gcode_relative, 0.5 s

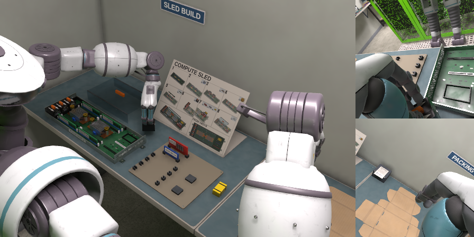R 429 -545 531, 0 0 -100, 100 0 0, 119, tips 21 -14 152, 30 130 154, 6 130 155. L 737 227 98, 2 2 -100, 73 69 3, 9, tips 21 -43 153, 34 -77 155, 9 -69 154. Base. Camera -206 -756 1133, 60 52 -60, 67 -75 2

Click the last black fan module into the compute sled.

T2 G91 G1 X-26.8 Y62.7 Z5.3 A0.0 B0.1 C19.6 S0.0
